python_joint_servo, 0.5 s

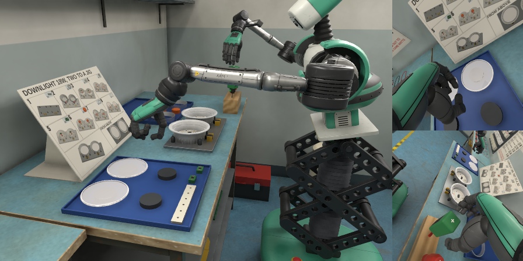R joints 80 75 -37 109 121 -94 -40, 430 -269 1029, 1 0 -100, 18 98 0, 63, tips 15 8 124, 21 86 125, 4 87 125, -12 87 122, -27 89 109. L joints 134 82 -119 94 80 -57 25, 574 477 904, 0 0 -100, -98 -18 1, 4, tips 17 -33 106, 18 -61 108, 7 -43 74, -10 -40 66, -21 -39 60. Torso joints 160. Base. Camera 263 1178 1229, 22 -91 -36, -97 -24 0
right.servo_j([1.398, 1.306, -0.637, 1.894, 2.106, -1.632, -0.694])
right.gripper.move(0.063)
right.move_thumb(0.015, 0.008, 0.124)
right.move_index(0.021, 0.086, 0.125)
right.move_middle(0.004, 0.087, 0.125)
right.move_ring(-0.012, 0.087, 0.122)
right.move_little(-0.027, 0.089, 0.109)
left.servo_j([2.346, 1.427, -2.080, 1.635, 1.388, -0.999, 0.443])
left.gripper.move(0.004)
left.move_thumb(0.017, -0.033, 0.106)
left.move_index(0.018, -0.061, 0.108)
left.move_middle(0.007, -0.043, 0.074)
left.move_ring(-0.010, -0.040, 0.066)
left.move_little(-0.021, -0.039, 0.060)
torso.move(0.160)
base.move(0.000, 0.000, 0.000)

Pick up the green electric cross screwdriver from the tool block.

right.servo_j([1.316, 1.451, -0.646, 2.065, 2.024, -1.395, -0.464])
left.servo_j([2.347, 1.427, -2.079, 1.635, 1.387, -0.999, 0.443])
